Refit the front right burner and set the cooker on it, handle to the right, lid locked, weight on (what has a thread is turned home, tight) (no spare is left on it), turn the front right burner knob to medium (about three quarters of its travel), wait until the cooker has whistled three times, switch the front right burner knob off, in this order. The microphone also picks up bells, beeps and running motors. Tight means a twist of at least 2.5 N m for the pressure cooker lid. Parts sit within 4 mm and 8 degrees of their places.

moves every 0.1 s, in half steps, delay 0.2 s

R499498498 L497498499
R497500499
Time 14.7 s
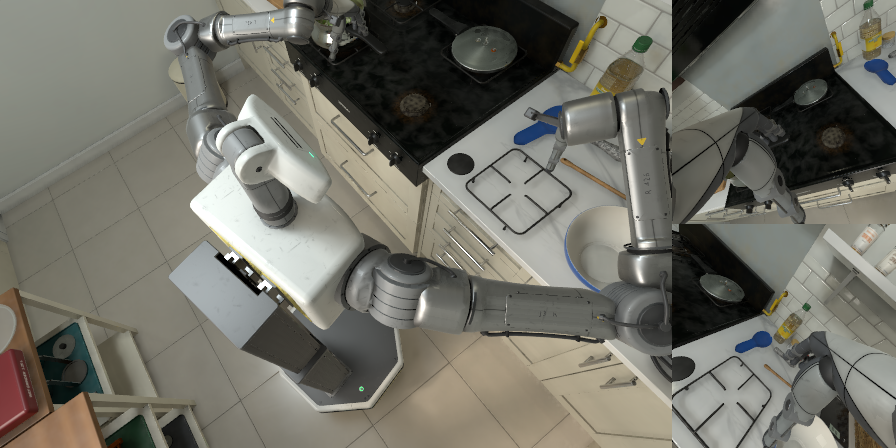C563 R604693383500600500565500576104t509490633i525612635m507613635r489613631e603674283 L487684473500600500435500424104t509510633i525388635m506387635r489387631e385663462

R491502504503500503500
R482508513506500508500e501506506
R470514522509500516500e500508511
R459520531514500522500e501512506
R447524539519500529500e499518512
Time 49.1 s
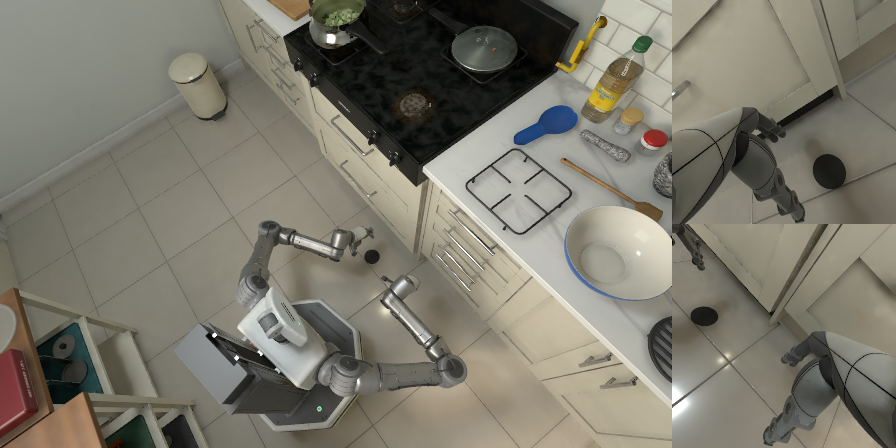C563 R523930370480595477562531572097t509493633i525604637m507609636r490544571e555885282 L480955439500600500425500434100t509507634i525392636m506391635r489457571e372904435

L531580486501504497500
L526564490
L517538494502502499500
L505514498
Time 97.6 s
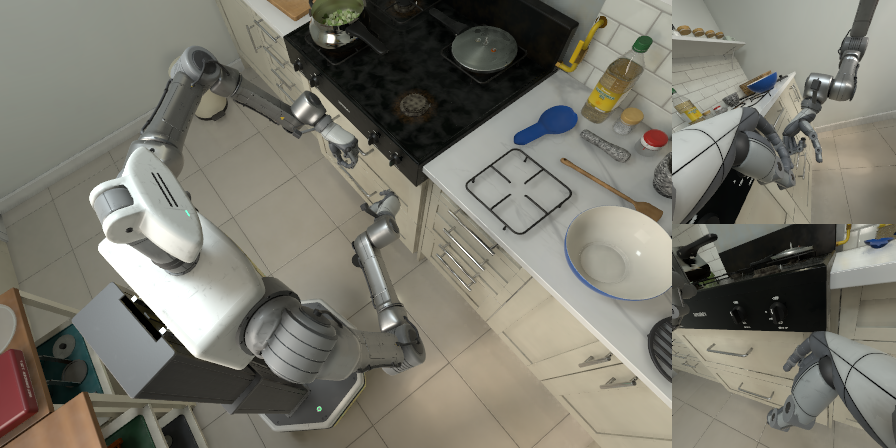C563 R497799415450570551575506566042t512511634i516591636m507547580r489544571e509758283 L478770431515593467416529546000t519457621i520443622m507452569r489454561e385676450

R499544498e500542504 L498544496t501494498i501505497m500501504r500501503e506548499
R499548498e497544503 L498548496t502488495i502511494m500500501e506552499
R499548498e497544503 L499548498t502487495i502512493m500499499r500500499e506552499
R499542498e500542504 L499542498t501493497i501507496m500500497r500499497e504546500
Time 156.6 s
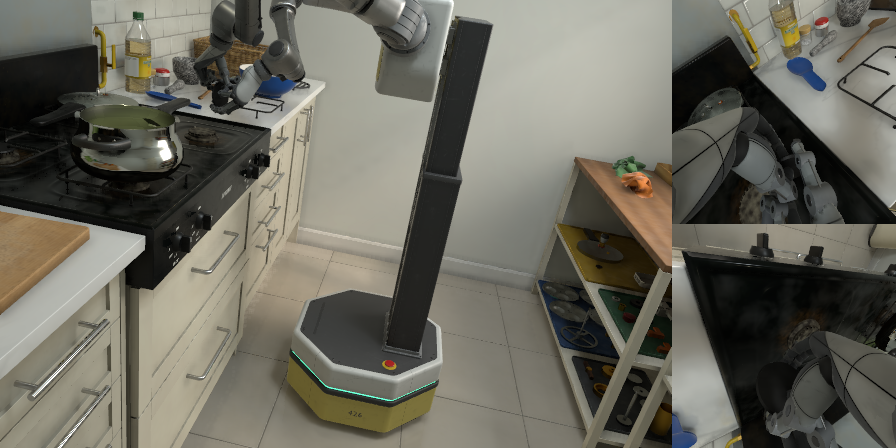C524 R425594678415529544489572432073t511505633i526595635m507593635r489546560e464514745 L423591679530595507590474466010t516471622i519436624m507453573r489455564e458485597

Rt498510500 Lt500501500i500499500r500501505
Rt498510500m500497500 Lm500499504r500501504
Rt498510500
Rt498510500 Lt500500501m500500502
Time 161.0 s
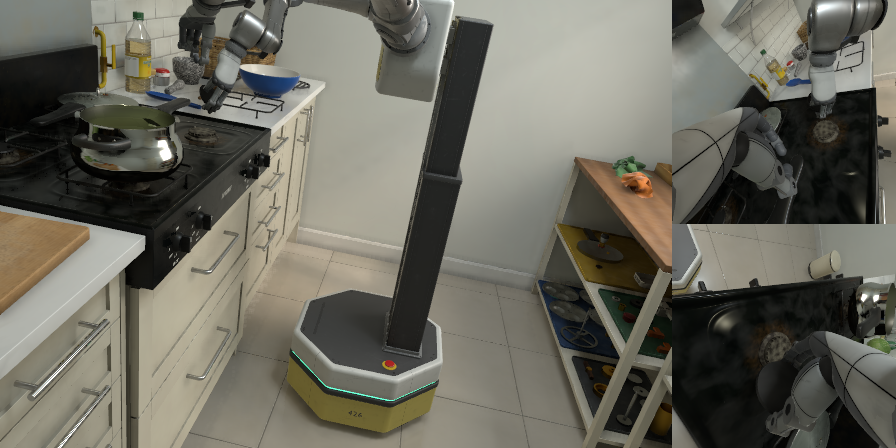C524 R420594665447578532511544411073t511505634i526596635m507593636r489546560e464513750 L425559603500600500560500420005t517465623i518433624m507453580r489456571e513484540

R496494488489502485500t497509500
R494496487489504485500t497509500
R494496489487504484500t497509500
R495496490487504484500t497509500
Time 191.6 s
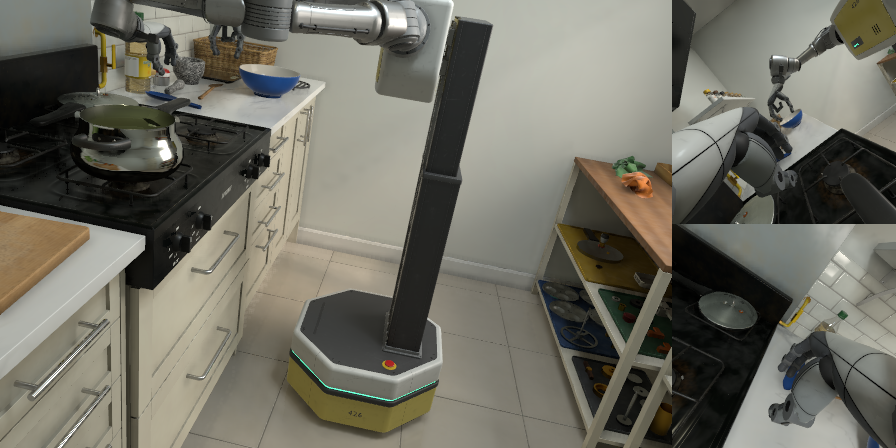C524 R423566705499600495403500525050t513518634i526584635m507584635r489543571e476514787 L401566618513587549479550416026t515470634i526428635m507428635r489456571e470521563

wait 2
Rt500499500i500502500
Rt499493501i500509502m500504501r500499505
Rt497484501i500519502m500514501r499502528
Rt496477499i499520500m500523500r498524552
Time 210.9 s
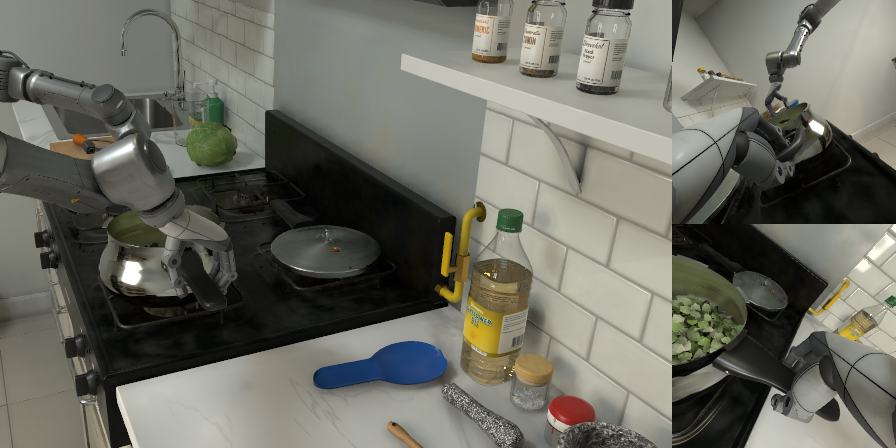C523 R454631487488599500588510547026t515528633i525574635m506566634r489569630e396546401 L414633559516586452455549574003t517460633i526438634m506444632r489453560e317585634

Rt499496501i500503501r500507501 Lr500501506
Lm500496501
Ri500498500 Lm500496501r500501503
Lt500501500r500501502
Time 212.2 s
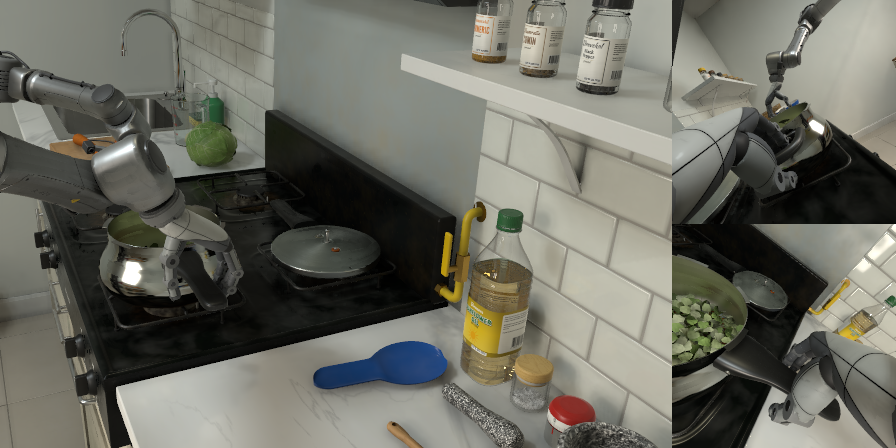C523 R454631487488599500588510547049t513518634i524583635m506583635r489584632e396546401 L414633559515586452455550574028t515471634i526428636m507427636r489457571e317585634

R496448500 L490464521m499499500e495480510
R494450506500496500500 L488460526m499502499e493480512
R493460514501488497500 L488458526498498501500e491476513
R491470520500482496500 L491460530499494503500e488472515
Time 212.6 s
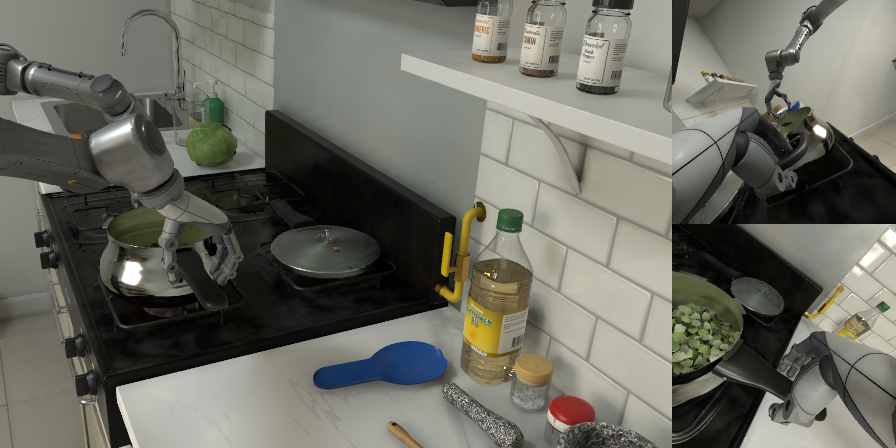C523 R453621487489599500587510549049t513518634i524584635m506583635r489584632e394543400 L412625564516586452455549574028t515471634i526428636m507426635r489457571e315581637

R490478525501478497500 L491464539499484506500m500501500
R488482526502476496500 L492466550499474510500
R488484526501476494500 L491470556499468513500
R487484525501476494500 L492470558499466513500
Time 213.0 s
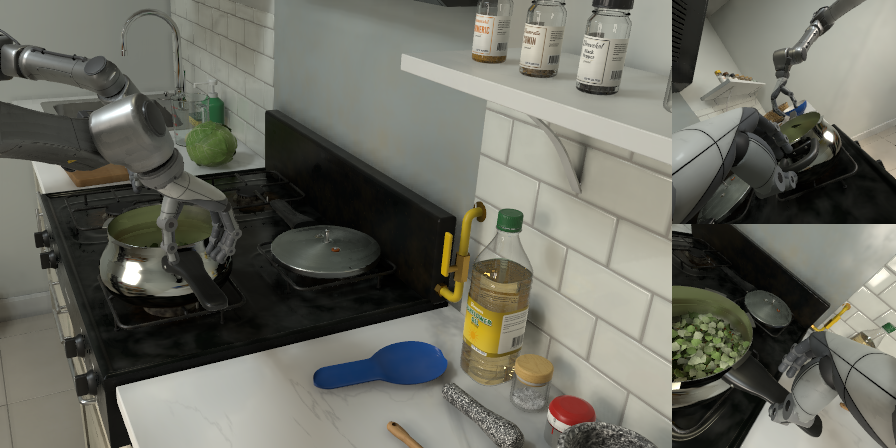C523 R452617492491600499579507561049t513518634i524584635m506583635r489584632e394542401 L411619572517587453444548568028t515472634i526428636m507427635r489457571e309572642

R488486526502476496500 L494476558499466513500
R490486525502476496500 L497482559501468513500e484426508
R490486525502476496500 L501492557501468513500
R490484525502476496500 L505498556500466514500
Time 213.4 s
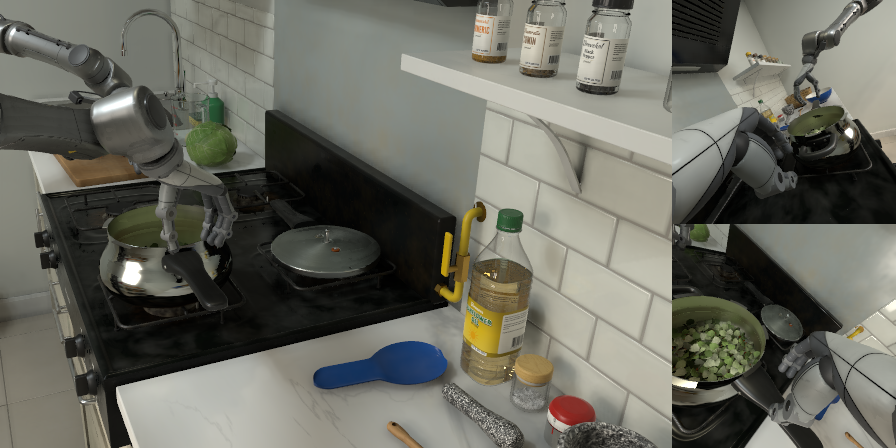C523 R450614497495600499566504575049t513518634i524584635m506583635r489584632e395542402 L411614585519588457425541551028t515472634i526428636m507427635r489457571e303557646

R487484525502476496500 L505506556499466513500
R487486525502476496500 L506508558500466512500
R489486524501478497500 L507510560501466513500
R490488521501482497500 L510510560501466513500
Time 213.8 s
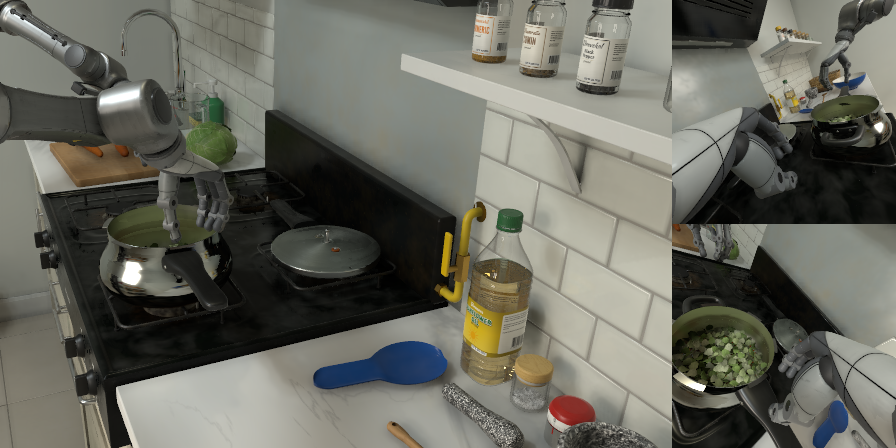C523 R449612503498600500552501586049t513518634i524584635m506583635r489584632e397542404 L413616597521590461410533529028t515472634i526428636m507427635r489457571e303542644

R493492512501490497500 L509510558501466513500
L509510558501466513500
R496496500 L509510558501466513500
L509510558502466515500
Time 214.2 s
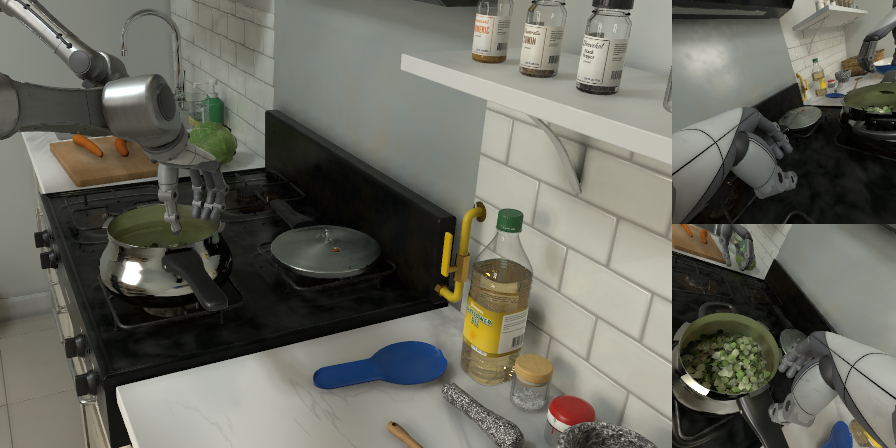C523 R448610505500600500544500590049t513518634i524584635m506583635r489584632e398542405 L416618612521592467403523502028t515472634i526428636m507427635r489457571e309528636

L509510558502466515500
L509512558501466513500
L509512558501466513500
L511512557502466515500
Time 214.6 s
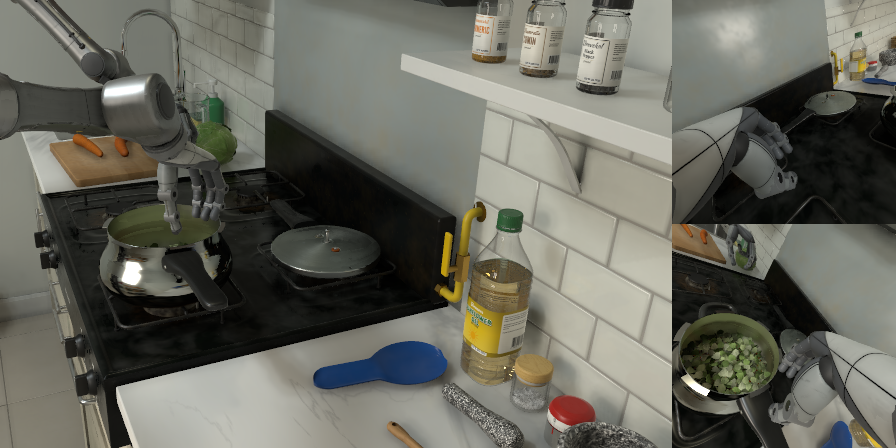C523 R448610506500600500544500590049t513518634i524584635m506583635r489584632e398542405 L418621624519594471403514480028t515472634i526428636m507427635r489457571e317520626

L509512556501466516500
R497498499 L508512554500468514500
L508510550500472512500
L508508538501480509500
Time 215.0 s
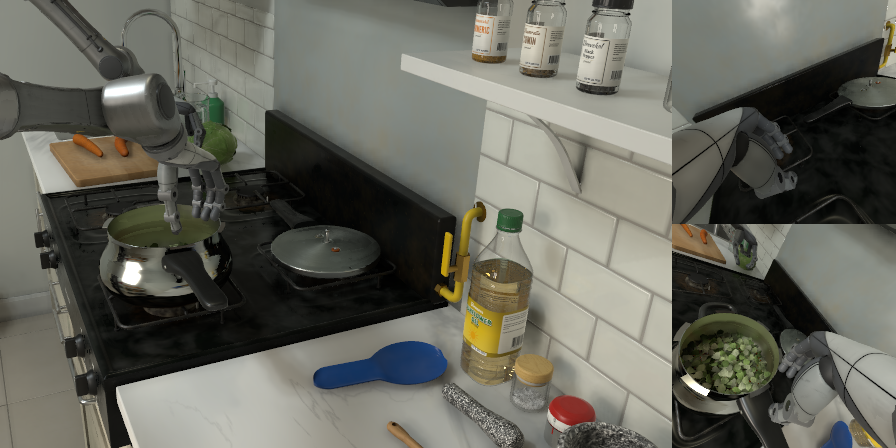C523 R448610505500600500544500590049t513518634i524584635m506583635r489584632e398542405 L420623637516595474410504456028t515472634i526428636m507427635r489457571e326519616

L505506518499490506500
hold
L494500499
hold
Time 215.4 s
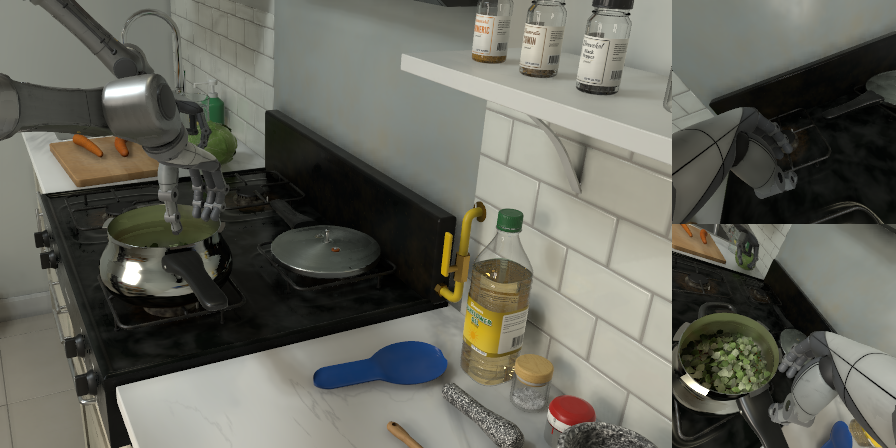C523 R448610506500600500544500590049t513518634i524584635m506583635r489584632e398542405 L421624642515596475415499448028t515472634i526428636m507427635r489457571e330521613

hold
hold
hold
hold
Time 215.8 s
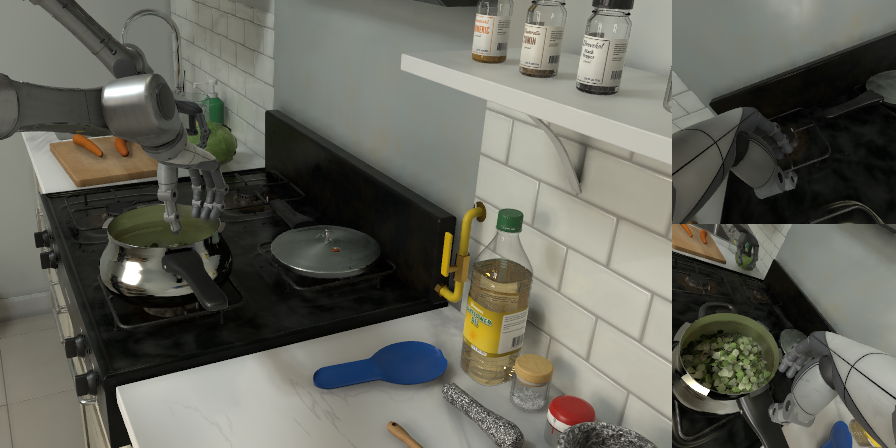C523 R448610506500600500544500590049t513518634i524584635m506583635r489584632e398542405 L421624642514596475415499448028t515472634i526428636m507427635r489457571e330521613

Lt500501500i500498500
Lt498509502i500488502m500494501r500501505
Lt496522502i500475502m500481502r499499526
L497498499t495531500i499467500m500471502r498471553
Lt496529497m500470499r498441552
Li499486497m500479498r500442529
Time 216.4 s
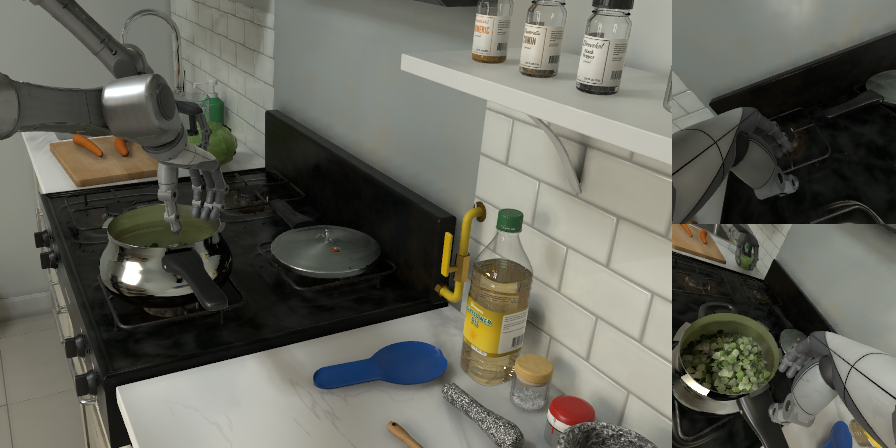C523 R448610505500600500544500590049t513518634i524584635m506583635r489584632e398542405 L421624642514596475415499448071t511493636i526402638m507408638r488454603e330521613

Lr501461506
Lr501481498
hold
B503498499
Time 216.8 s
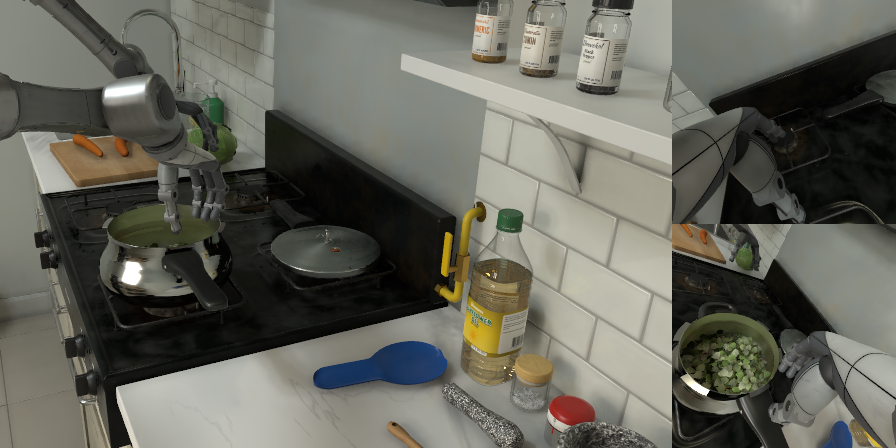C523 R448610506500600500544500590049t513518634i524584635m506583635r489584632e398542405 L421624642514596475415499448104t509510633i525388635m507388636r488391632e330521613

B511493495
B521485490
B531478485
B538473482
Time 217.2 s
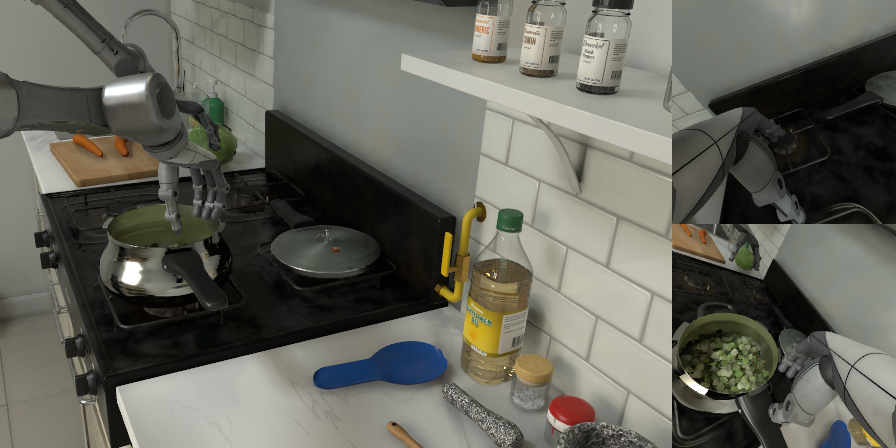C523 R452609503500600500546500589049t513518634i524584635m506583635r489584632e402542403 L427624640515596475414500449104t509510633i525388635m507388636r488387631e337522612

B542471480
B541471480
B536474482
B528480486
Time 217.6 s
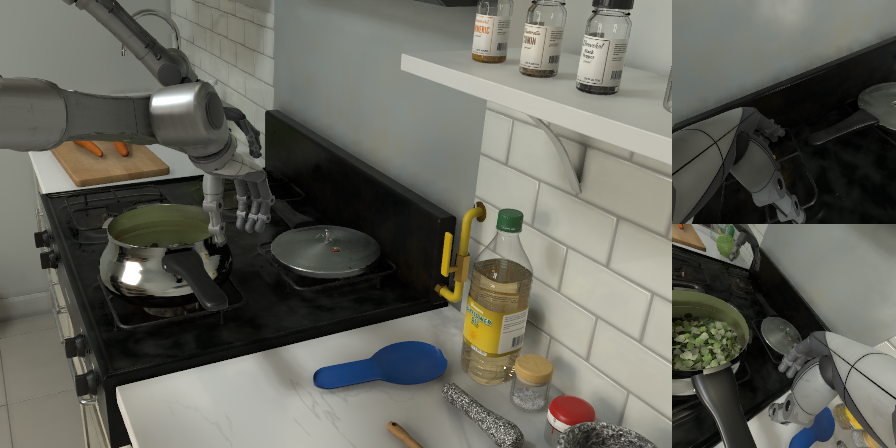C523 R476611492499600500551500586049t513518634i524584635m506583635r489584632e417542396 L459625630512596474411499454104t509510633i525388635m507388636r488387631e365521608

B519487491
hold
hold
hold
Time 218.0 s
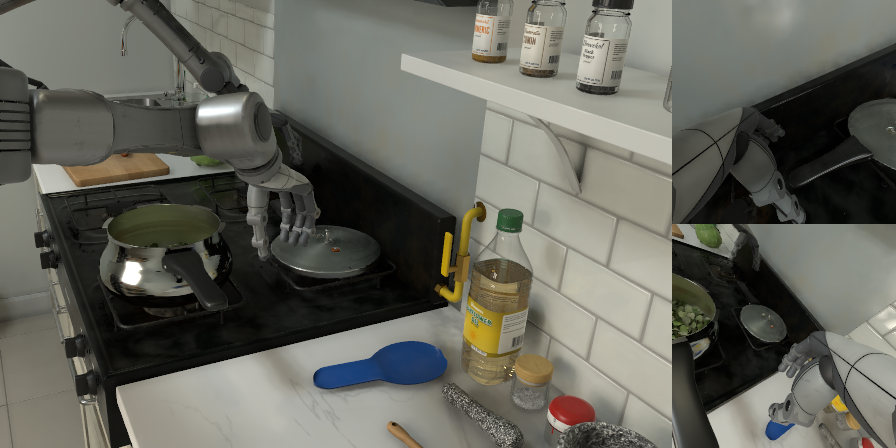C523 R485610486500600500553500585049t513518634i524584635m506583635r489584632e424541391 L473625625512596474410499457104t509510633i525388635m507388636r488387631e378521605

hold
hold
hold
hold
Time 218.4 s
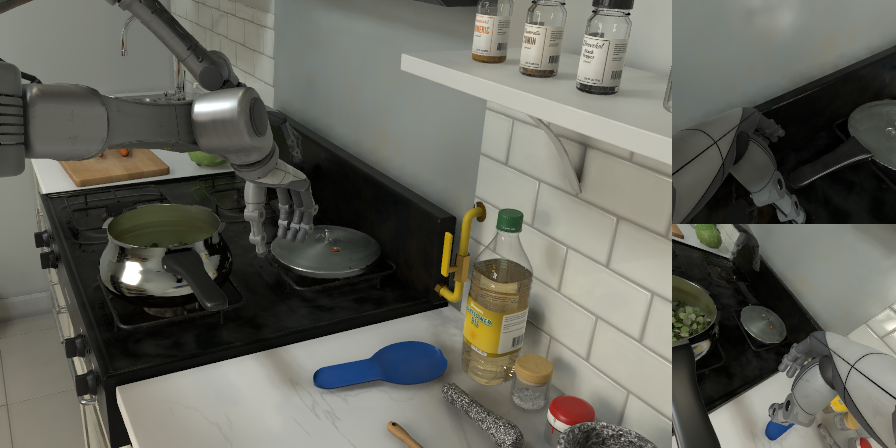C523 R484610487500600500553500585049t513518634i524584635m506583635r489584632e424542391 L471624625512596474410500457104t509510633i525388635m507388636r488387631e378521605

hold
hold
hold
hold
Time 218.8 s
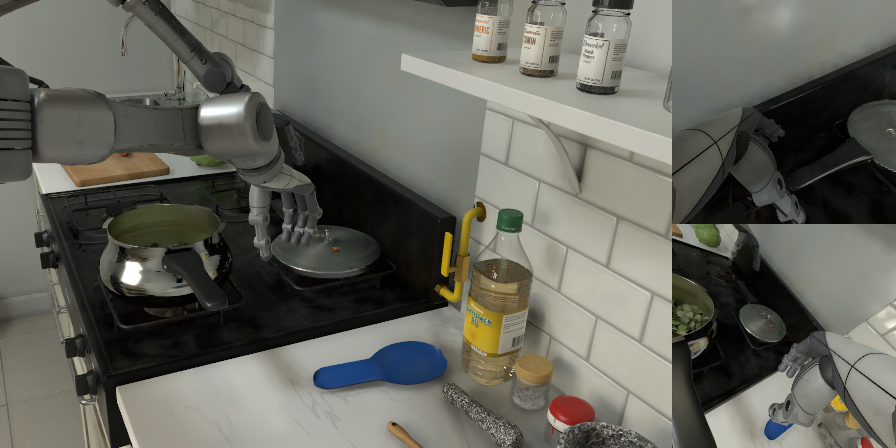C523 R485610486500600500553500585049t513518634i524584635m506583635r489584632e424542391 L472624625512596474410499457104t509510633i525388635m507388636r488387631e378521605

hold
hold
hold
hold
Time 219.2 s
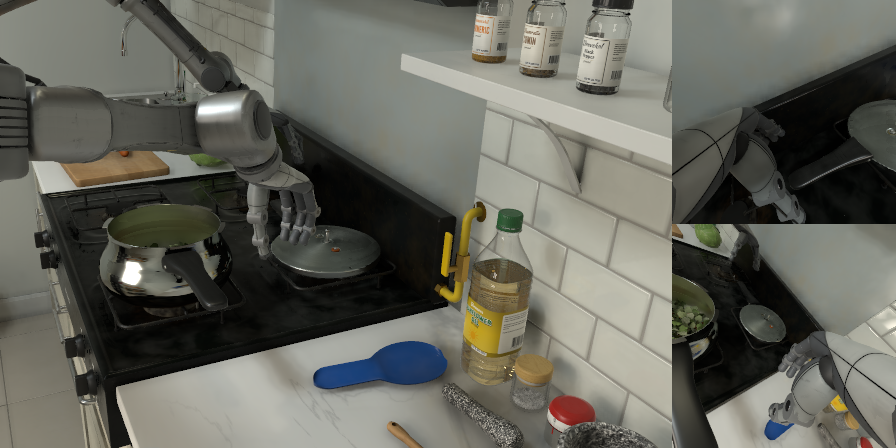C523 R485610486500600500553500585049t513518634i524584635m506583635r489584632e424542391 L472624625512596474410499457104t509510633i525388635m507388636r488387631e378521605

hold
L495502496498502501500
L493512485496504505500
L489524471494508509500
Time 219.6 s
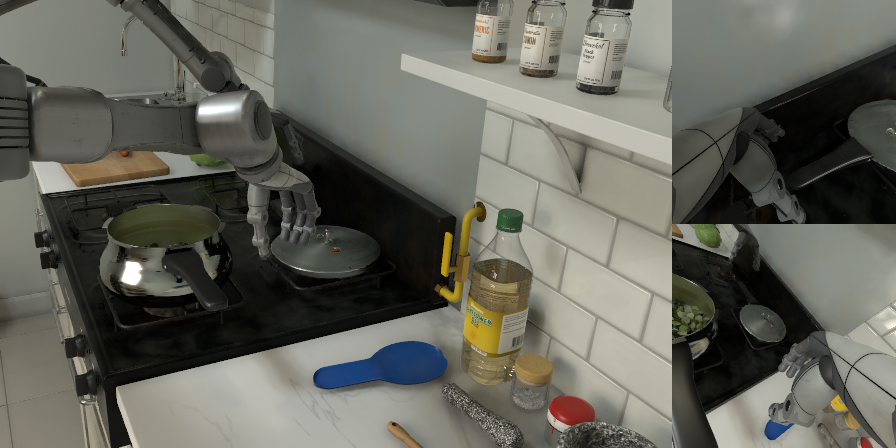C523 R484610486500600500553500585049t513518634i524584635m506583635r489584632e424542391 L472624625512596474410499457104t509510633i525388635m507388636r488387631e378521606

L486534459490512511500e497532525
L480538451490514514500e491540541
L477538446488516515500e486548549
L479530445490516514500e484554553
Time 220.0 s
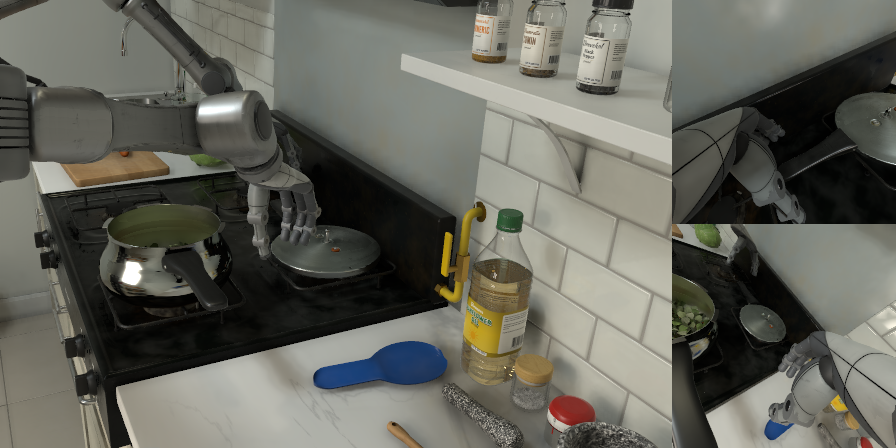C523 R485610486500600500553500585049t513518634i524584635m506583635r489584632e424542391 L469632616501594467407488465104t509510633i525388635m507388636r488387631e377526610

L482520450493516512500e479558556
L488506463497514507500e474562559
L494492480501510502500e468564561
L501478497507504496500e466562558
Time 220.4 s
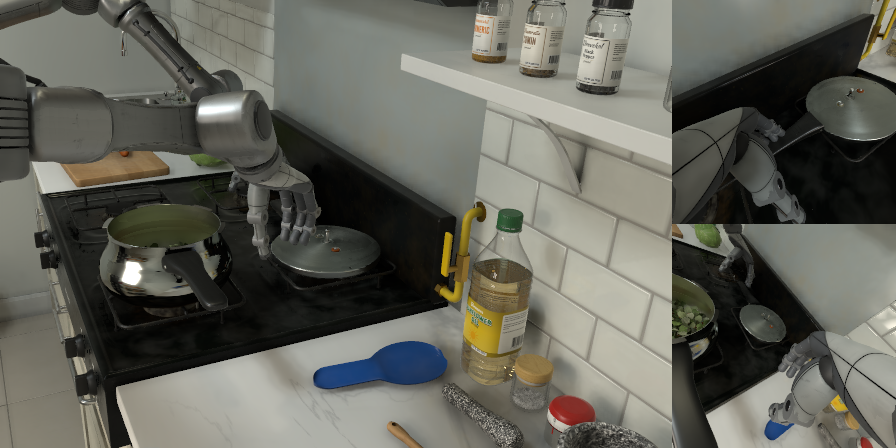C523 R485610486500600500553500585049t513518634i524584635m506583635r489584632e424542391 L466637605488592464405478477104t509510633i525388635m507388636r488387631e372536621

L505466516511498491500e462564555
L507458533511490488500e459560550
L502454548509484485500e456556547
L498452556506478484500e453546542
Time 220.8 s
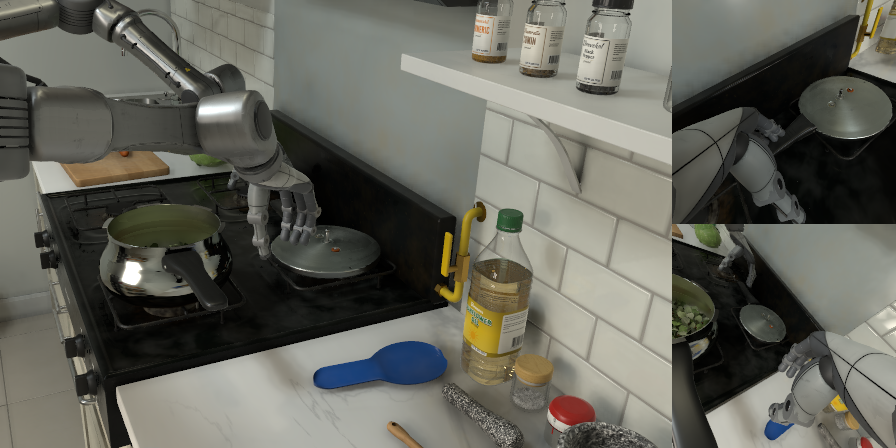C523 R485610486500600500553500585049t513518634i524584635m506583635r489584632e424542391 L467631607491595470405483475104t509510633i525388635m507388636r488387631e363548634

L493454559504476483500e454536536
L490460554502478485500e462534529
L489470543502482489500e474526519
L492484524501490494500
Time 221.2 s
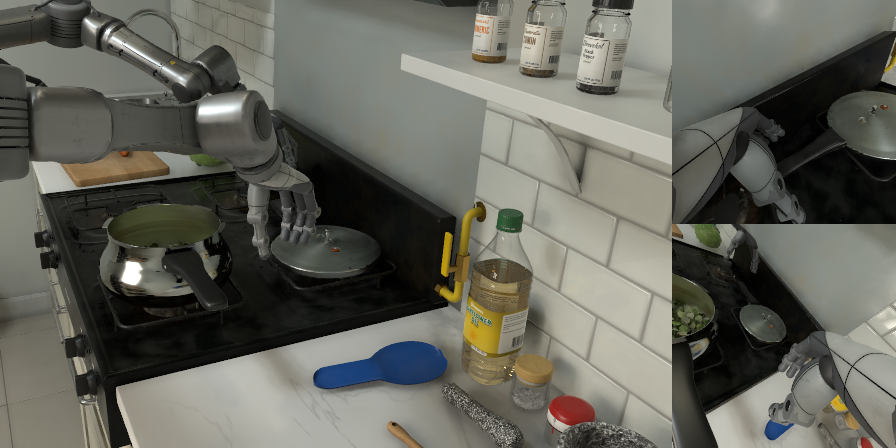C523 R485610486500600500553500585049t513518634i524584635m506583635r489584632e424542391 L468621619507596474409496459104t509510633i525388635m507388636r488387631e353555642

L496492509501496497500
hold
hold
hold
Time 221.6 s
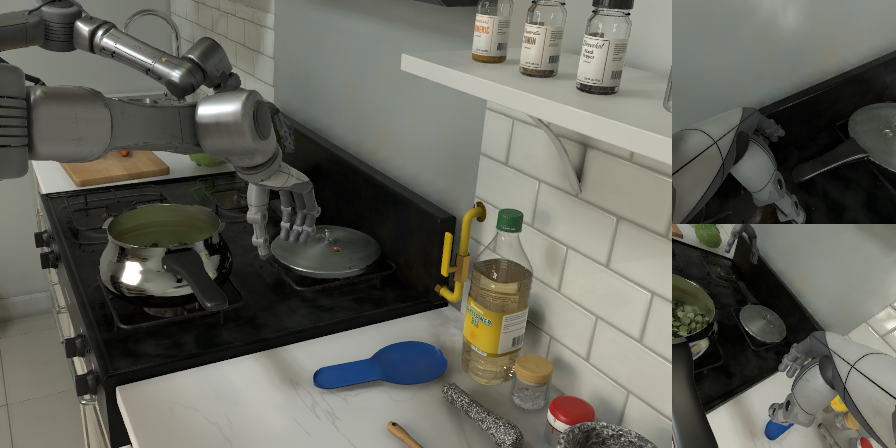C523 R485610486500600500553500585049t513518634i524584635m506583635r489584632e424542391 L467618624513596476412500453104t509510633i525388635m507388636r488387631e350557644

hold
hold
L497500499
L499500498
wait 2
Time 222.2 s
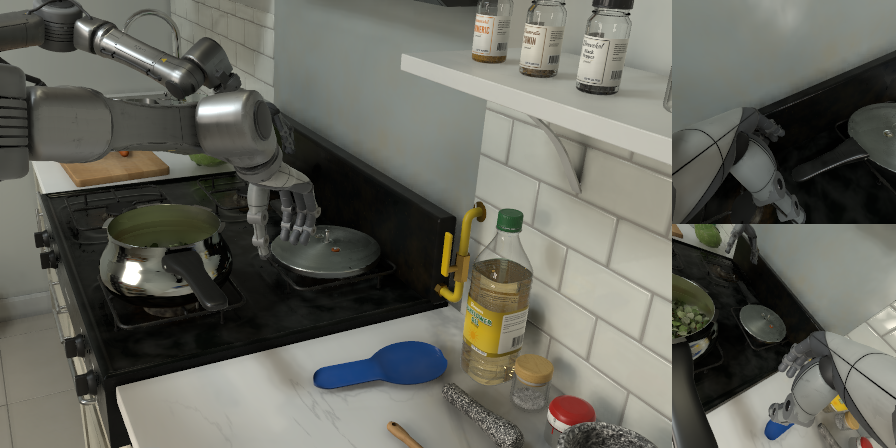C523 R485610486500600500553500585049t513518634i524584635m506583635r489584632e424542391 L467619624513596476412500453104t509510633i525388635m507388636r488387631e351557644

hold
R501502535501506502500t499497500i500503500m500504500r500504500 L501510502t501494501i500503501m500503500r500504500
R506506569505512504500t499495500i500505500m500506500r500506500 L506524501t502490501i500506501m500506500r500508500
R511510595505516504500 L508532505t502488501i500509501m500509500r500510500
R511514607506518506500 L508530505t502489500i500510499m500510499r500511500
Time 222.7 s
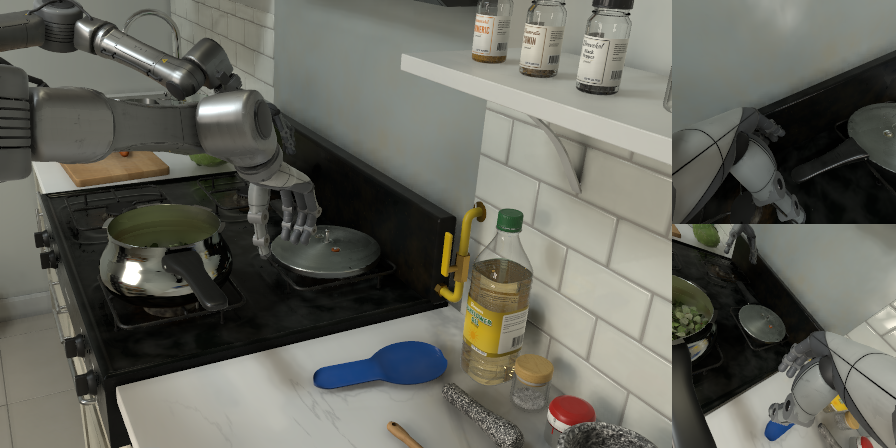C523 R485611493498600502557500582054t513516634i525586635m507587635r489587632e429544396 L468621624513596476412500453097t510504634i525391636m507391636r488392631e352559643

R511512609508518505500 L507528503t502490500i500509499m500511500r500510500
R510510608508518505500 L506526501t502490500i500509499m500511500r500511500
R510510608508520505500e555534593 L506524501t502490500i500509500m500511500r500510500
R509512611508520505500e550538596 L507526500t501496500i500510500m500510500r500506500
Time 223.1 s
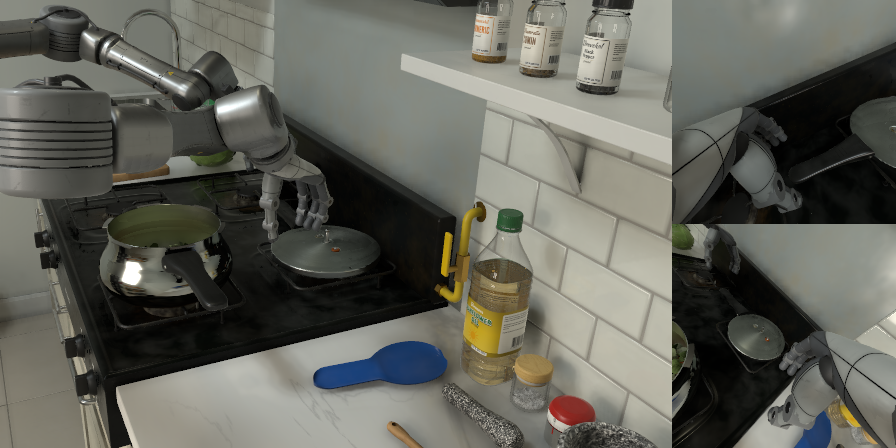C523 R489614517494600507567499574059t513514634i525588635m507589635r489589632e442553411 L471628625512596476412499453070t512491634i525404635m507404635r488405631e354563642

R512510611507518503500e544542598 L507530500499500498500t501497500i500506500m500505500r500505500
R511512609507518503500e537538602 L508530502t500497500i500505500m500504500r500504500
R511512609508520505500 L507528500t500495500m500501500
R510512608508520505500 L506524501t500501500i500501500m500501500r500501500
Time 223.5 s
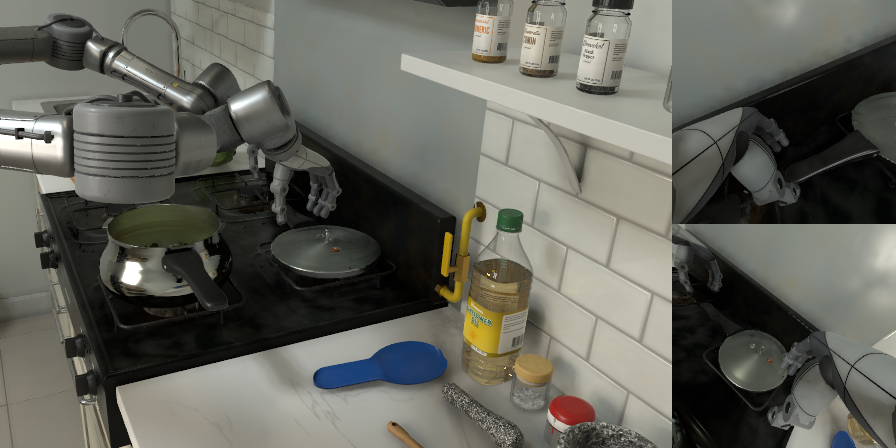C523 R491617538491599511576499565059t513514634i525589635m507589635r489589632e451560432 L473634625513596475412500453056t513485634i524413635m507413635r488413631e356567640

R508512609507518503500 L503512501t500499500i500501500m500501500
R505518608507516503500 Lt500501500
R498524601507514503500e502532603 Lt500499500
R494528594506510501500e496532602
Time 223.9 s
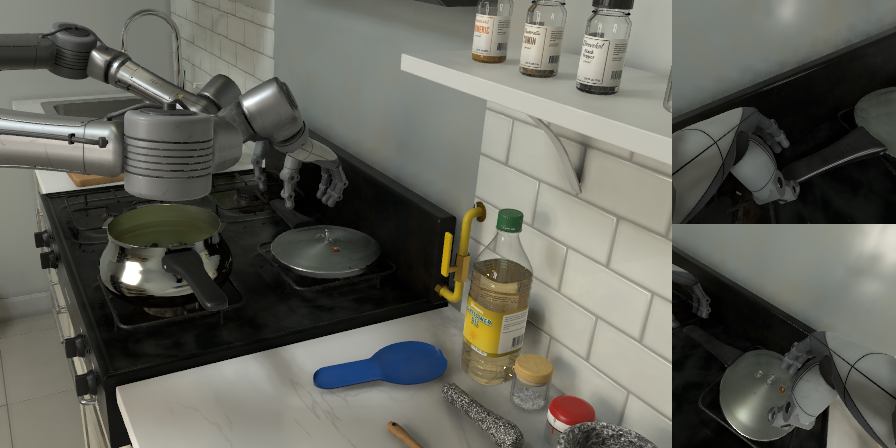C523 R493620562488598517584500554059t513514634i525589635m507589635r489589632e455567454 L474638625513596475412500453052t513483634i524415635m507415635r489415631e358570639

R487532587503506498500e490536592
R482538580502504499500e486532590 L496498498
R479544575
R478542573
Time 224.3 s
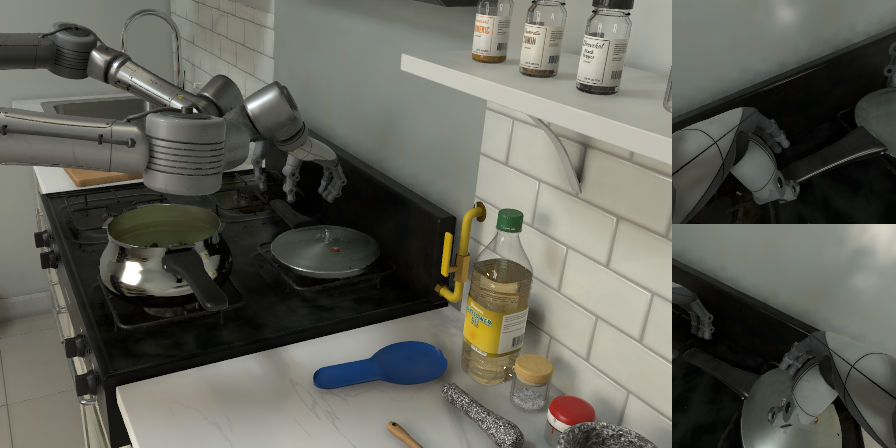C523 R491628584488597521588501548059t513514634i525589635m507589635r489589632e453573474 L474638625513596475412500453051t513483634i524416635m507415635r489415631e357570639

R478538566
R481532552
R489518528
hold
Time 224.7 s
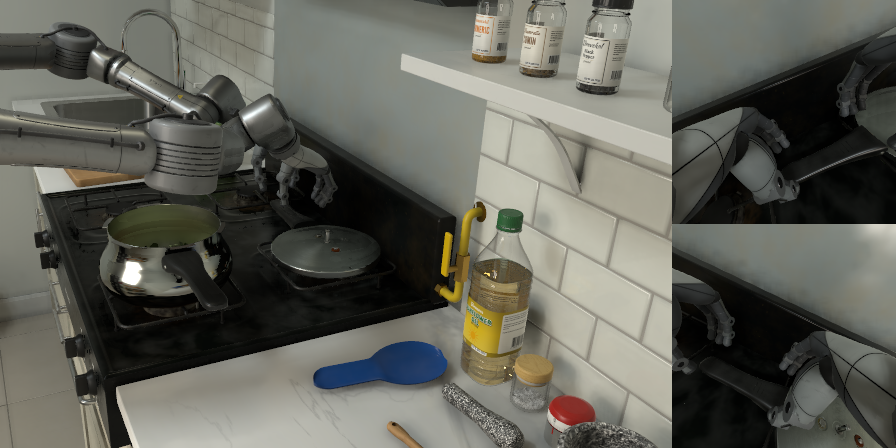C523 R488636598488597521588501548059t513514634i525589635m507589635r489589632e449579489 L474638625513596475412500453051t513483634i524416635m507415635r489415631e357570639

hold
hold
R498498497
hold
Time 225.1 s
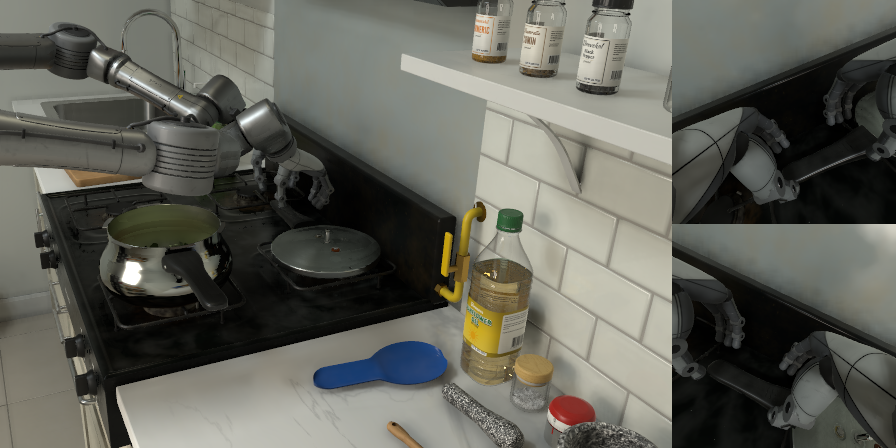C523 R487638600488597521588500547059t513514634i525589635m507589635r489589632e448580490 L474638625513596475412500453051t513483634i524416635m507415635r489415631e357570639

hold
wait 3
R500498496
R500498493 L500498496
hold
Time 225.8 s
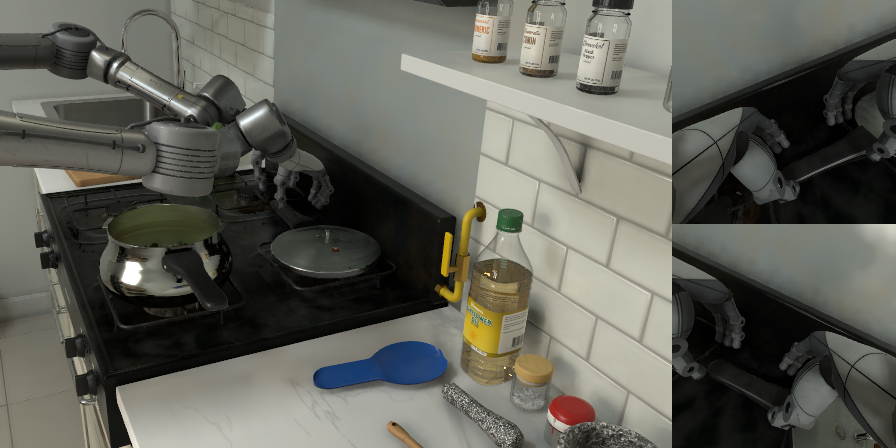C523 R487638600488597521588500548059t513514634i525589635m507589635r489589632e448580490 L474638625513596475412500453051t513483634i524416635m507415635r489415631e357570639

hold
L498496497
hold
R497504499 L498504497
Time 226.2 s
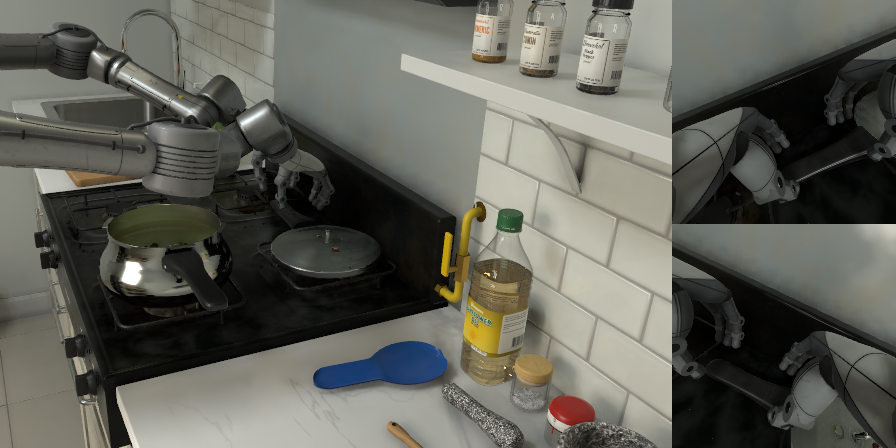C523 R487638600488597521588500547059t513514634i525589635m507589635r489589632e448580489 L474638625513596475412500453051t513483634i524416635m507415635r489415631e358570639

R495516503 L500516493
R495528503 L501526490
R496530505 L501530490
R494530506e489516519 L502530489
R493528504e489516519 L502528489
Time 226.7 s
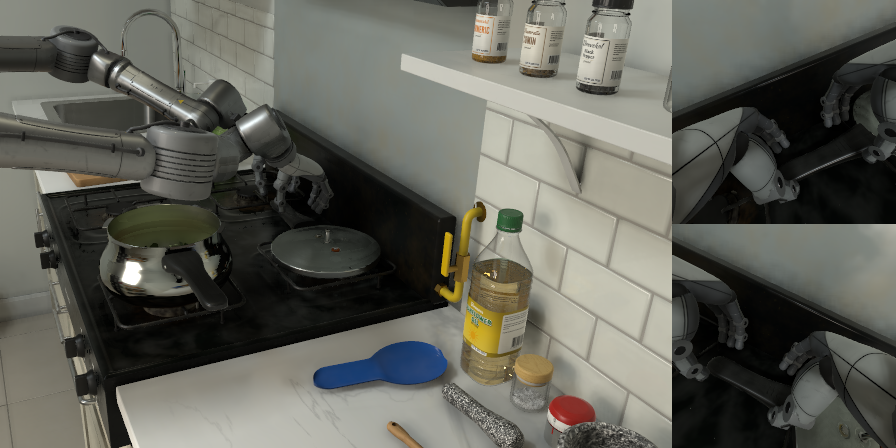C523 R487643600488597521588500547059t513514634i525589635m507589635r489589632e447583491 L475642624513596475412500453051t513483634i524416635m507415635r489415631e359574638

R495522503e489516516 L501522490
R496510500e492508510 L498510494
hold
hold
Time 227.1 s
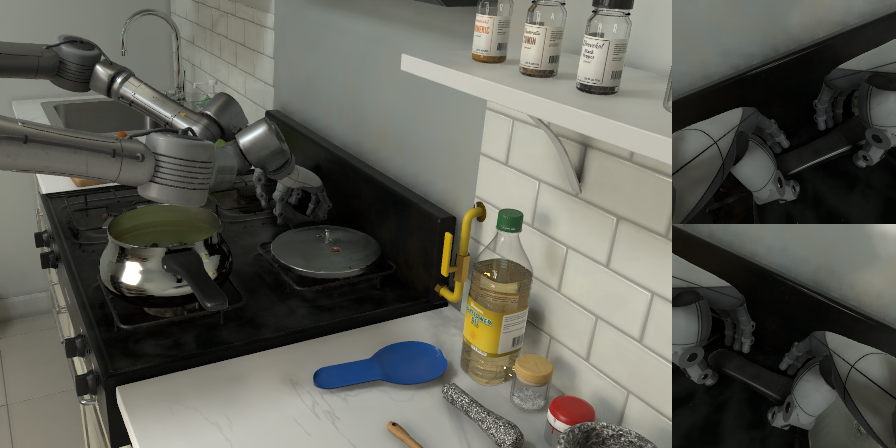C523 R486648602488597521588500548059t513514634i525589635m507589635r489589632e446586493 L475648622513596475412500453051t513483634i524416635m507415635r489415631e360577636

Rt500503500i500499500m500499500r500499500 Lt500499500i500501500m500501500r500501500
Rt501506500i500495500m500495500r500495500 Lt501496500i500505500m500505500r500505500
Rt501506500 Lt501495500
Ri500495500m500495500r500495500 Li500505500m500505500r500505500
